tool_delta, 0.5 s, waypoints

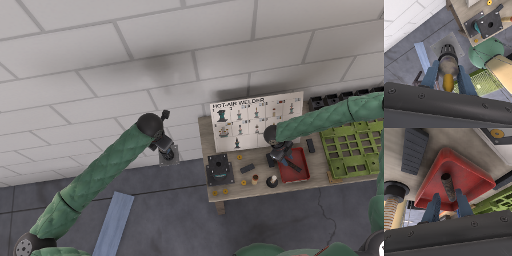R 281 1568 449, 38 87 -31, 62 0 78, 32. L -247 1185 408, 1 100 1, 79 0 -62, 37. Camera 1621, -11 92 37, 99 11 0

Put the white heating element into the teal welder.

R463435426500541500509 L499501498500500500492
